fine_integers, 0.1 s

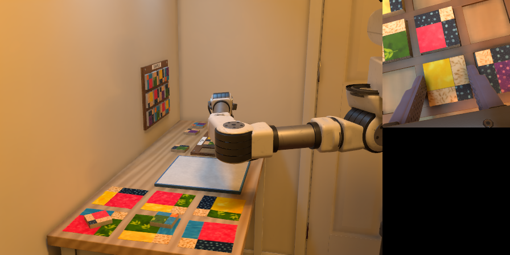R 660 -316 827, 0 -51 -86, -100 1 -1, 55. Base. Camera 445 1055 1283, 24 -93 -26, -97 -24 -1
66002,-31575,82682,19101,-19320,5309,5462,0,0,0

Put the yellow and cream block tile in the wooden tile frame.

66005,-31574,82678,19095,-19312,5306,6462,-7,-8,0
